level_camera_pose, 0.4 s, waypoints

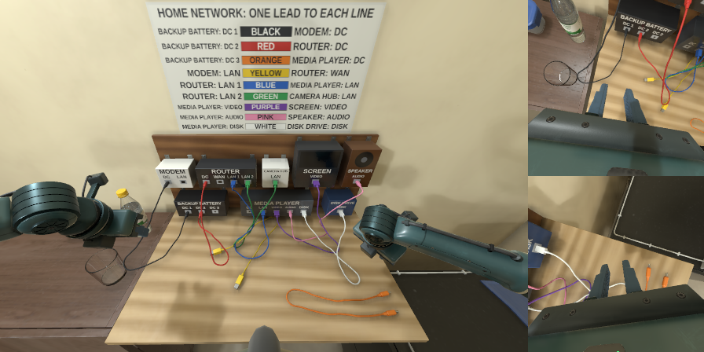R 332 484 323, 43 86 26, 52 0 -85, 24. L -318 372 299, 0 87 49, 100 0 1, 30. Base. Head 0 34. Camera 591, 0 56 83, 100 0 0
R583621331543586526552500415024 L421593325500587549600500501030 B500500500 E500500

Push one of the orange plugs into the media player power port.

R585629319550587502504500400024
